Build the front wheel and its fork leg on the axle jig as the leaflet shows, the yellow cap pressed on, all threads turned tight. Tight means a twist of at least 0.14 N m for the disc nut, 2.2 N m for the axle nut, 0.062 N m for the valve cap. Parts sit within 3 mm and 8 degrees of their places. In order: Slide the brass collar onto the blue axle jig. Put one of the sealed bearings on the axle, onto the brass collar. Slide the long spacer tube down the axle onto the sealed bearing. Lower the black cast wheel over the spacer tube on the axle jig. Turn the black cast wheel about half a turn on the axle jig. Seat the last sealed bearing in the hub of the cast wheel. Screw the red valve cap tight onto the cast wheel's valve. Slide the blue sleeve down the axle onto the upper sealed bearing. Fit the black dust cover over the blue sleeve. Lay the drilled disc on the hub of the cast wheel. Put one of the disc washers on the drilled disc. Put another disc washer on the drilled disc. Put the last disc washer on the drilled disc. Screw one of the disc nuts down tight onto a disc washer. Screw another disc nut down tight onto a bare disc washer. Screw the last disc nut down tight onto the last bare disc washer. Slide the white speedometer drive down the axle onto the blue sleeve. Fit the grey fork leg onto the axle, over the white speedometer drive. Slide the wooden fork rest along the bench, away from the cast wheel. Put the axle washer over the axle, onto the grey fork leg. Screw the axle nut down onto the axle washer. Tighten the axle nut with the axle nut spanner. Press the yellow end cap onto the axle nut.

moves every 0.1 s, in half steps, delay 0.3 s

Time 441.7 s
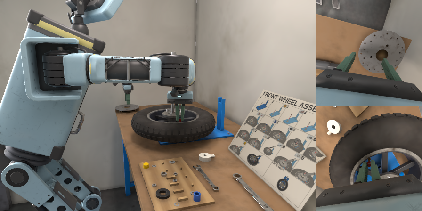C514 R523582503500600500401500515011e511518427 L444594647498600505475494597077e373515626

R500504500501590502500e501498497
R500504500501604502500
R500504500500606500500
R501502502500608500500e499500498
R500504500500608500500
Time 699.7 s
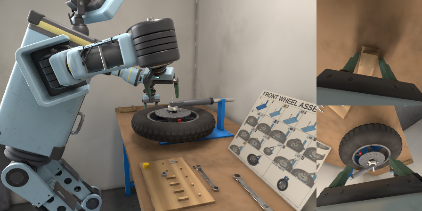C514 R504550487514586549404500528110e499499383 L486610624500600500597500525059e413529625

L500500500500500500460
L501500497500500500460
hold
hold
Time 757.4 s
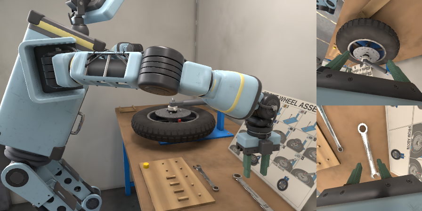C514 R571595406500600500598500519044e501515384 L486550559536586463572500569110e407515628

hold
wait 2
R500512500
R499526503501498502491
R498544505
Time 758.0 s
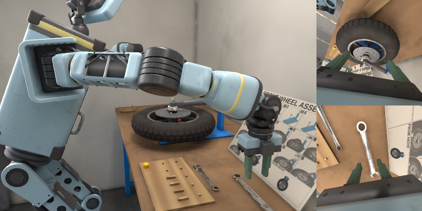C514 R572595405501600500598500519044e501515384 L486550559536586463572500569110e407515628

R500554504500500500493
R499552503
R499542503
R500530500
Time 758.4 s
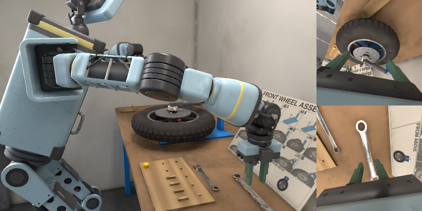C514 R571602406500600500598500520032e502518386 L486550559536586463572500569110e407515628

R500522500e504508512
R500514500
R500510500
hold
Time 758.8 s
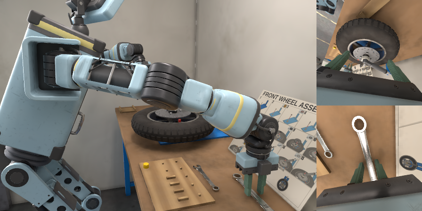C514 R571610406500600500598500519032e503524388 L486550559536586463572500569110e407515628

hold
R500500500500500500468
hold
hold
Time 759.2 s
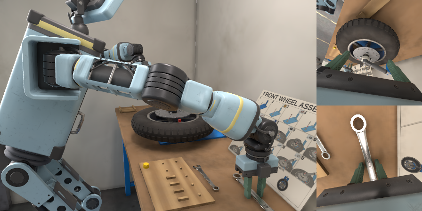C514 R571612406500600500598500519032e503525390 L486550559536586463572500569110e407515628

hold
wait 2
R499490503500496500500
R498478508500490500500
R490464524500474500500
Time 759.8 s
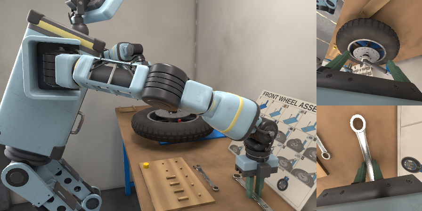C514 R571612406500600500598500519019e503525390 L486550559536586463572500569110e407515628

R480454543500456500500
R473452560500438500500
R467458570499424503500e497466495
R464460573499418503500e501468502
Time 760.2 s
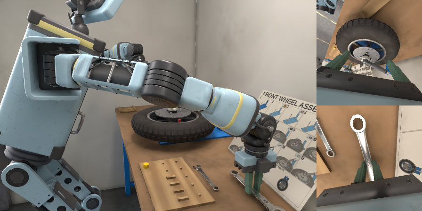C514 R570608409500600500596500529019e503521388 L486550559536586463572500569110e407515628

R464460573500418500500e501472502
R466460572500420500500e505476509
R464462573500420500500e508478514
R467460574500418500500e507478517
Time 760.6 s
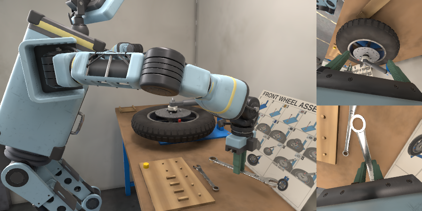C514 R563599423499600499566501575019e502514386 L486550559535586463572500569110e407515628

R466460572500418500500e508482519
R464460573500420500500e507478521
R463462572498420501500
R467458574500418500500
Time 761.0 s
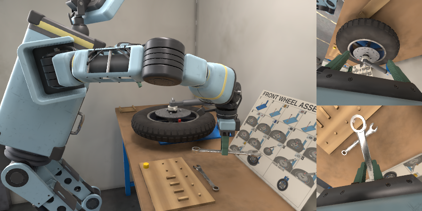C514 R555590439500600499509501600019e503509388 L486550559536586463572500569110e407515628

R464462573501418502500
R464460573501420502500e510478536
R464460573500420500500e510476540
R464460573502418499500e510484540
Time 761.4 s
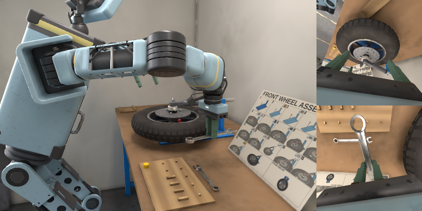C514 R547581455501600499448501586019e505505394 L486550559535586463572500569110e407515628

R464460573502418499500e510486544
R466462572500422500500e508488545
R467464570500428500500e508488548
R469474564503444501500e507492546
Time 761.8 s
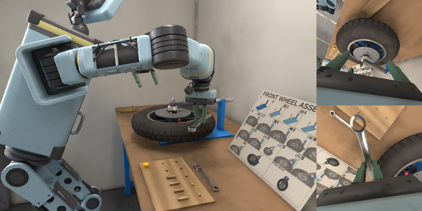C514 R539573471501600499408501539019e507501402 L486550559535586463572500569110e407515628

R471486556501462502500e505494543
R476494549500482500500e504496541
R480500543e504502537
R485502531502500499500e502502526
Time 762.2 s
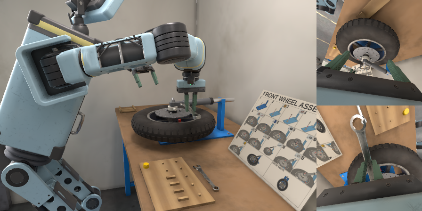C514 R531565486500600500401500486019e509499413 L486550559535586463572500569110e407515628

R490502519e500498513
hold
hold
hold
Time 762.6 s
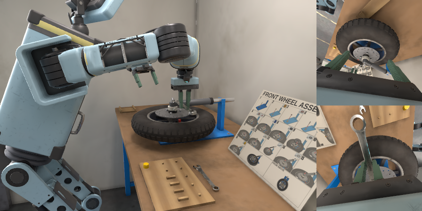C514 R526565495500600500402500478019e510498421 L486550559536586463572500569110e407515628

R500498500
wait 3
R500500504
R498500508499500503500
R495500512
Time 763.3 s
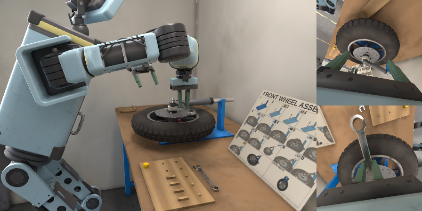C514 R526565496500600500402501478019e509498421 L486550559536586463572500569110e407515628

R495498516
R493498517
R491500516
R490500519
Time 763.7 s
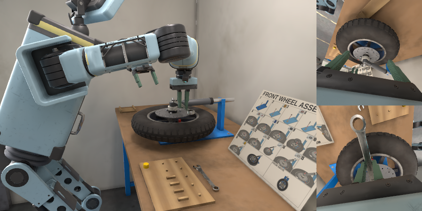C514 R525565498499600500402499478019e510499423 L486550559536586463572500569110e407515628

R492500515
R493500513
R496498509
R498498505
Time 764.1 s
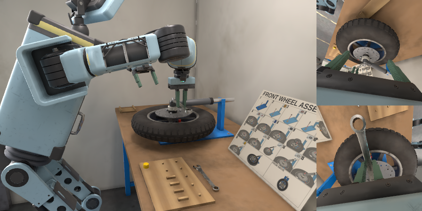C514 R523565502499600500402499478019e510499426 L486550559536586463572500569110e407515628

hold
hold
R493500499502506499500
R487498498500512500500
R486498499500516500500
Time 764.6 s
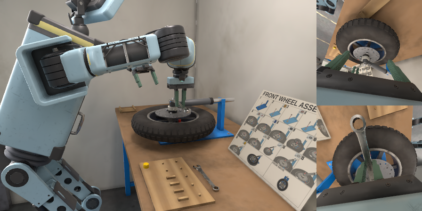C514 R523565503499600500402499478019e510499428 L486550559536586463572500569110e407515628

R484500500501516502500
R481498499501518502500e498490496
R479498500501518502500e498490501
R479498500499518503500e498492501
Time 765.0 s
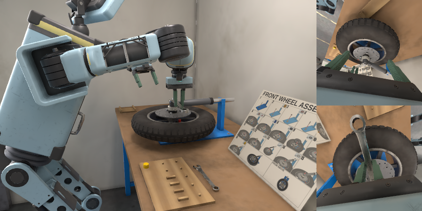C514 R521565503500600500401500485019e509498427 L486550559535586463572500569110e407515628

R478498501499518503500
hold
hold
hold
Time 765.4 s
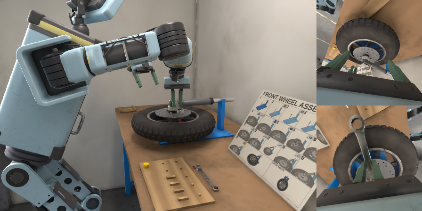C514 R519565503501600500400501495019e509497427 L487550559535586463572500569110e407515628

R494500501501500502500
R501500502501492502500
R505500502499488503500
R510498502499486503500
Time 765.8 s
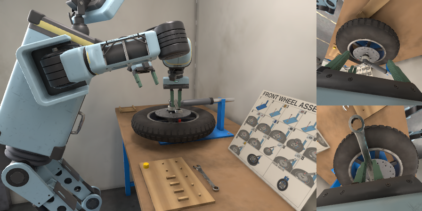C514 R518565503501600500400501499019e509496427 L487550559535586463572500569110e407515628

R508500498
R508498489
R514498467500496500500
R524498444499500498500
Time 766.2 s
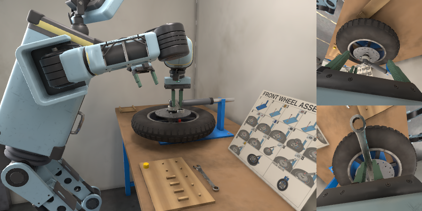C514 R519565503499600500400499491019e509497427 L486550559536586463572500569110e407515628

R538502414496510497500e497494438
R546510403496526497500e493496427
R541522415500550500500e493504436
R540532422498568501500
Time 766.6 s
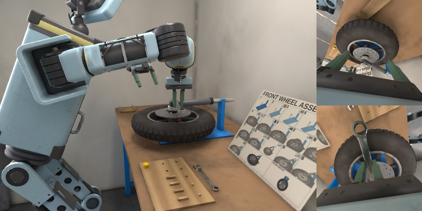C514 R522565496499600500400499491019e509498422 L486550560536586463572500569110e407515628

R544538420498580501500
R544542417500584500500
R543544416500584500500e488514452
R544542417499584498500
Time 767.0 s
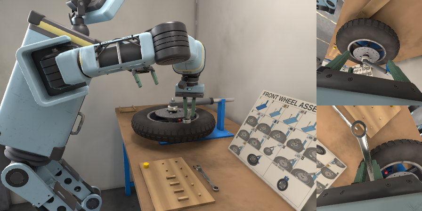C514 R531571478500600500406500533019e508499407 L486550559536586463572500569110e407515628

R544542420499584498500
R543546418500584500500
R545540419500586500500e491520471
R544542417500586500500e491516475
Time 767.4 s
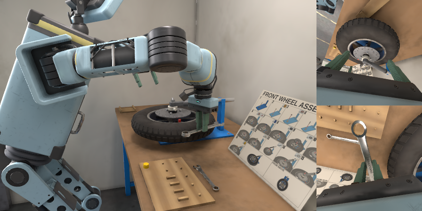C514 R541581459500600500445500583019e505503396 L486550559536586463572500569110e407515628

R544540420500584500500e490518476
R544540420499584498500e492522481
R543546418499584498500e495524487
R544544417500584500500e495524491
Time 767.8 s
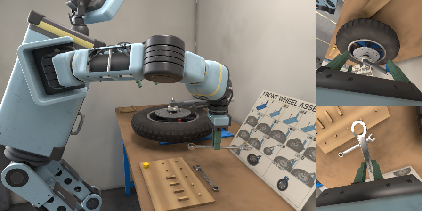C514 R552590441500600500508500600019e503508388 L486550559536586463572500569110e407515628

R545540419500584500500e499528498
R542542421499584498500e502530504
R539540425499578498500e501532506
R535536434499568498500e505532513
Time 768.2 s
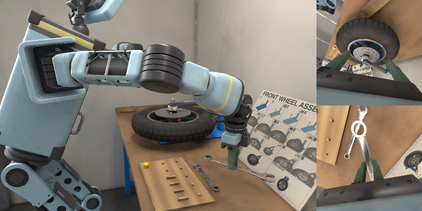C514 R562600424499600500567501574019e502513386 L486550559536586463572500569110e407515628

R524532456499548498500
R516524475499526498500
R506516490499510498500
R501508497
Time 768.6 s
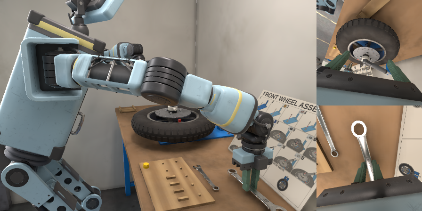C514 R570609408500600500596500527019e503521388 L486550559536586463572500569110e407515628

hold
hold
R498502501501500502511
hold
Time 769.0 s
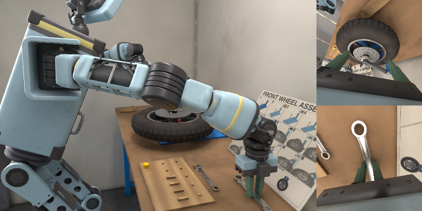C514 R571612406501600499598499520019e503524389 L486550559536586463572500569110e407515628

hold
hold
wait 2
R500488500
R496476502
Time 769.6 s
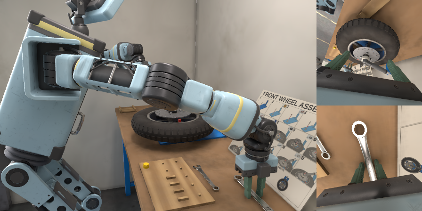C514 R571612406500600499598500520030e503524390 L486550559536586463572500569110e407515628

R482466509502496499500
R463466520500492500500
R442474531500488500500
R424486540500484500500
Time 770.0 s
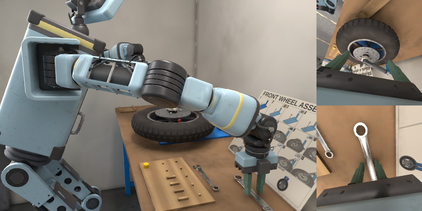C514 R570609407500600499598500520030e503523388 L486550559536586463572500569110e407515628

R414492543501482502500
R413494544501482502500
R413494544501482502500
R413494544501482502500
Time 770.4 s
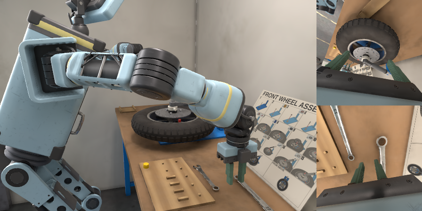C514 R556604414501600499595500530030e498515378 L486550559536586463572500569110e407515628

R414494546503482501500
R411496545501482502500
R411494545500482500500
R413494544500482500500
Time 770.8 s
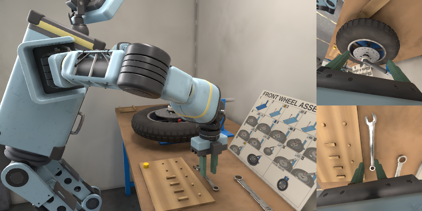C514 R537603423501600500590500543030e493513371 L486550559536586463572500569110e407515628

R413494544501482502500
R413494544501482502500
R413494544501482502500
R413496544501482502503
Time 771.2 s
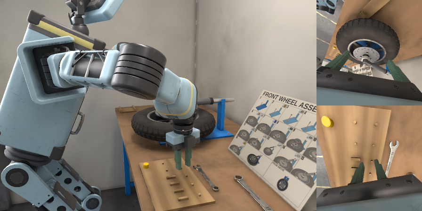C514 R517601433501600500583499555030e490513368 L486550559536586463572500569110e407515628

R416496542501482502500
R424494540501484502500
R441496529500488500500
R462498518500492500500
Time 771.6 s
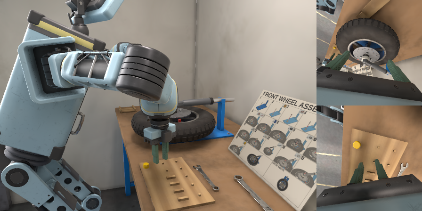C514 R498600442501600500575499566033e492514370 L486550559536586463572500569110e407515628

R482500509
hold
hold
hold
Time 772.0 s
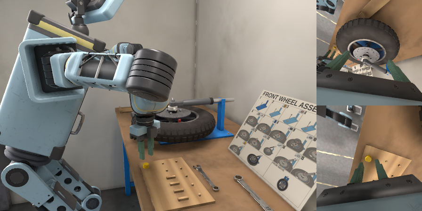C514 R486599447501600500569499572033e496516376 L486550559536586463572500569110e407515628

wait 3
R500508500
R500518500
R499528498
R499532498499500503500
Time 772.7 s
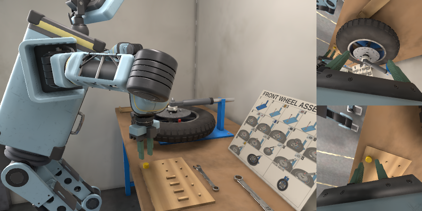C514 R486599448500600500569500572033e496516376 L486550559536586463572500569110e407515628

R499530498
R499524498e498522501
R499516498e496522500
R502510499e495516496
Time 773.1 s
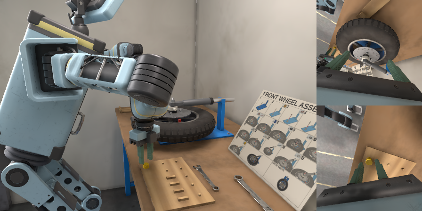C514 R486605447500600500569500572033e497519377 L486550559536586463572500569110e407515628

Re496510497
R500502500
hold
R498500501500500500467
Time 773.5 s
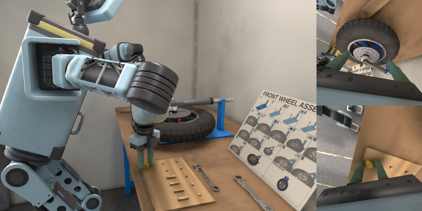C514 R486609447499600500569501572033e497523377 L486550559536586463572500569110e407515628

hold
hold
hold
hold
